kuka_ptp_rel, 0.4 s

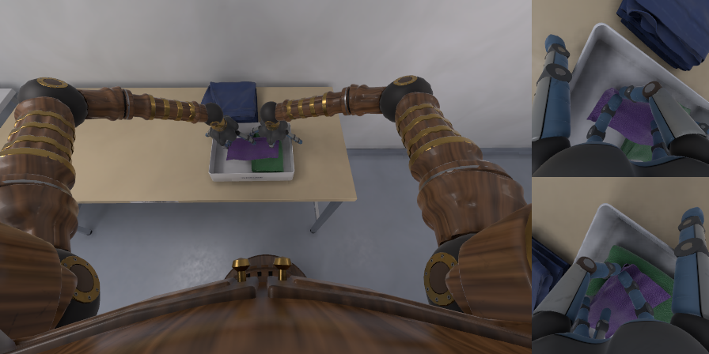R joints 20 76 -118 82 55 -61 -86, 767 -64 855, 33 -9 -94, -91 22 -35, 0, tips 0 -12 174, 129 0 171, 0 7 173, -116 0 177. L joints 32 81 -125 88 59 -42 -119, 768 150 854, 33 -10 -94, 91 -22 35, 0, tips 0 10 175, 123 0 175, 0 -8 174, -115 0 177. Torso joints 479. Base. Camera 104 -1 1704, 46 -2 -89, -3 -100 0

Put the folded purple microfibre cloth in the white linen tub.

R: PTP_REL {A1 0.46, A2 0.17, A3 0.32, A4 0.59, A5 0.67, A6 -0.03, A7 -0.39}
R: GRIP(19.2)
R: SET_thumb({thumb_x 0.0, thumb_y -13.8, thumb_z 7.8})
R: SET_index({index_x 9.7, index_y 0.0, index_z -6.2})
R: SET_middle({middle_x 0.1, middle_y 22.3, middle_z 11.3})
R: SET_ring({ring_x -29.2, ring_y 0.0, ring_z -18.6})
L: PTP_REL {A1 -0.20, A2 0.46, A3 0.03, A4 0.40, A5 0.83, A6 -0.75, A7 -0.18}
L: GRIP(20.6)
L: SET_thumb({thumb_x 0.0, thumb_y 14.9, thumb_z 6.4})
L: SET_index({index_x 17.3, index_y 0.0, index_z -12.7})
L: SET_middle({middle_x 0.0, middle_y -18.3, middle_z 8.5})
L: SET_ring({ring_x -19.6, ring_y 0.0, ring_z -11.3})
